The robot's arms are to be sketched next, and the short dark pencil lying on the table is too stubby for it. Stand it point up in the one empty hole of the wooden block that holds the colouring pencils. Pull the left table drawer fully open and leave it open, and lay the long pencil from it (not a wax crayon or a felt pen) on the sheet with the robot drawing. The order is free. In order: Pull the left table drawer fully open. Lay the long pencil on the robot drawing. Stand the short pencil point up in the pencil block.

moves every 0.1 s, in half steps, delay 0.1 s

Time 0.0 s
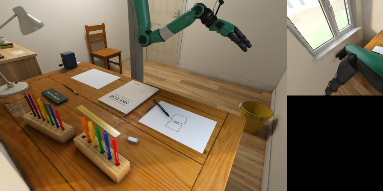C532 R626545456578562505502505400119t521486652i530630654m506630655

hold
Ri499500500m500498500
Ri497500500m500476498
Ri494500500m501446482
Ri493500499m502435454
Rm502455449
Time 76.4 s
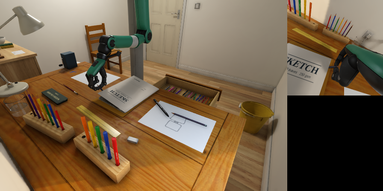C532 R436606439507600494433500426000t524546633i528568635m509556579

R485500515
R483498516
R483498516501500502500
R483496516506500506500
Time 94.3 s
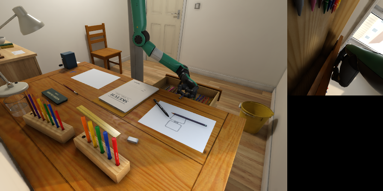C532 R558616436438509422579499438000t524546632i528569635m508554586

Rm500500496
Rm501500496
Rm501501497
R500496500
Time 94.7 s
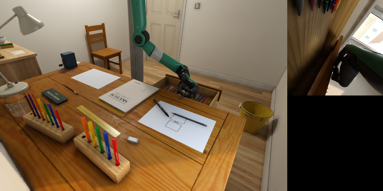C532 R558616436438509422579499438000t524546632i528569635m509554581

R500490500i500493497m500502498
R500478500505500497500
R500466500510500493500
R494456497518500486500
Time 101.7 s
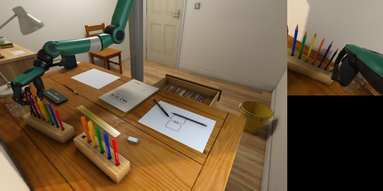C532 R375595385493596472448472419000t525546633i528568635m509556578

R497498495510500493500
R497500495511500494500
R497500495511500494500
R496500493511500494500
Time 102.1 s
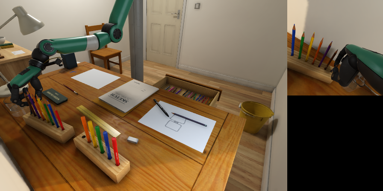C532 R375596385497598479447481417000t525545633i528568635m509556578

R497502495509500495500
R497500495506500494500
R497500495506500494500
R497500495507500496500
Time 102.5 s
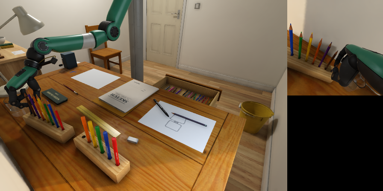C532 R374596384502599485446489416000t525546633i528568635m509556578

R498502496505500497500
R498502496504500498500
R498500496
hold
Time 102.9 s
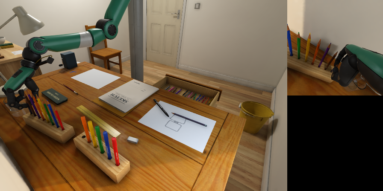C532 R374596383504599489446493416000t525546633i528568635m509556578

hold
R500504500
R498510501499500498500
R498514501498500496500
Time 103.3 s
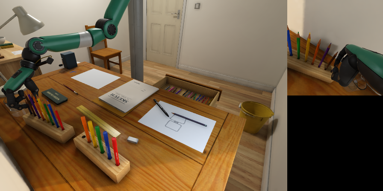C532 R374598383505599489446493416000t525546633i528568635m509556578

R498516501498500496500
R499518503498500496500
R498516501496500497500
R498512501
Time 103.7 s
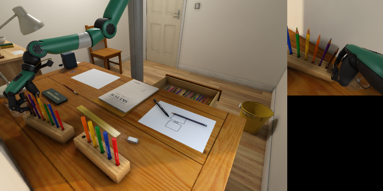C532 R373601383507599488446493416000t525546633i528568635m509556578

R500506500
hold
R500502500
hold
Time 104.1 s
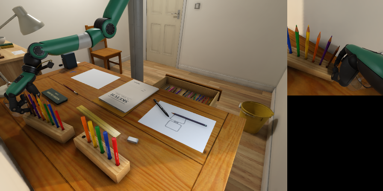C532 R373602383507599487446493416000t525546633i528568635m509556578

hold
Rt501505498i500494497
Rt500502499i500498499
Rt500499500i500501500
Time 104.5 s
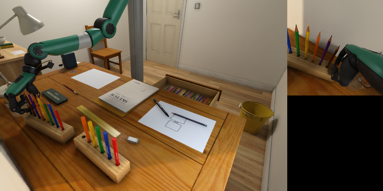C532 R373602383507599487446493416000t525545633i528568635m509556578

Rt500499500
Rt500498500i500502500
Rt500498500i500502500
Rt500494500i500507499m500499502
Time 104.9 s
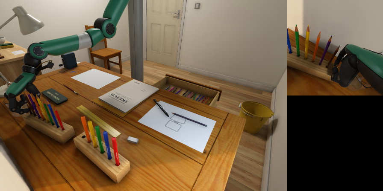C532 R373602383507599487446493416000t525543633i528571636m509556578

Ri499507500m500499507
Rt500497500
Ri499502500m499500507
R500498500t499500500i499501500m499500507
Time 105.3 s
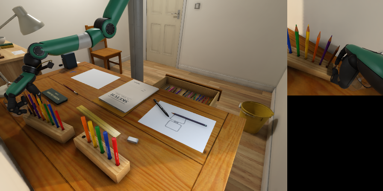C532 R373602383507599487446493416008t525538633i527577635m509555585

R501492502m500499506
R501484502m500499504
R501474502m500500502
R502462504
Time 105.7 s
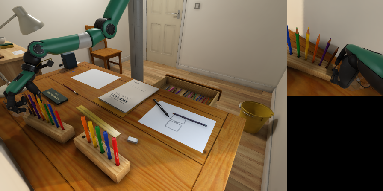C532 R373599383507599487446493416008t524538633i526578635m509554592

R507452510498500501500
R513444520493500504500
R521442534488500507500
R530446547482500509500
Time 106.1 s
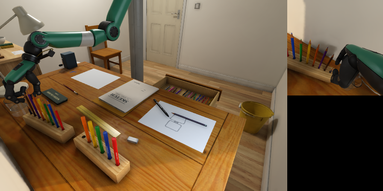C532 R376588386505598483446488417008t524538633i526578635m508554593

R539450561478500514500
R546454569474498516500
R545460567476498515500
R537470557479500511500
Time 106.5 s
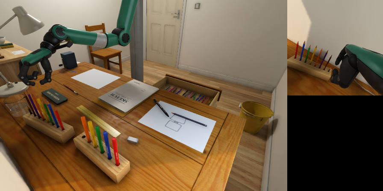C532 R385576401492593464449465421008t524538633i526578635m508554593

R526480540484500508500
R516488526491500505500
R508494511496500502500
hold
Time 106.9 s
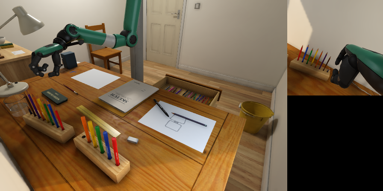C532 R389573407488589457451457425008t524538633i526578635m508554593

R500500500
hold
hold
hold
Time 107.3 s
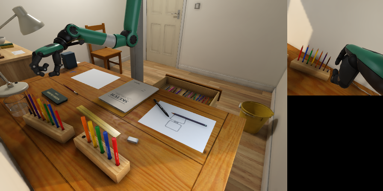C532 R389572407488589457451457425008t524538633i526578635m508554593

hold
hold
hold
hold
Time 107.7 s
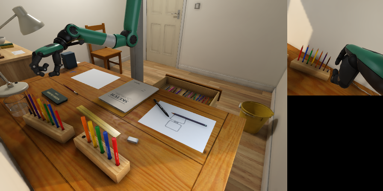C532 R389572407488589457451457425008t524538633i526578635m508554593

done
